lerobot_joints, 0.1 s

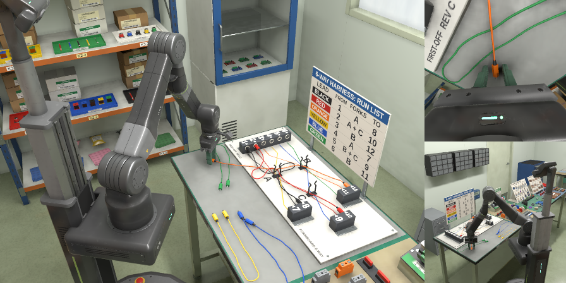R joints -78 56 90 0 34 -92, 230 463 14, 0 -1 -100, -18 -98 1, 32. Torso joints 503. Base. Camera 559 -887 1054, -19 80 -56, 98 21 -4
{"j1.pos": -77.5, "j2.pos": 56.0, "j3.pos": 90.2, "j4.pos": -0.3, "j5.pos": 34.0, "j6.pos": -91.8, "grip.pos": 29, "t1.pos": 503.0, "forward.pos": 0.0, "left.pos": 0.0, "turn_left.pos": 0.0}

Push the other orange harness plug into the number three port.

{"j1.pos": -77.6, "j2.pos": 55.9, "j3.pos": 90.3, "j4.pos": -0.3, "j5.pos": 34.1, "j6.pos": -91.7, "grip.pos": 0, "t1.pos": 503.0, "forward.pos": 0.0, "left.pos": 0.0, "turn_left.pos": 0.0}
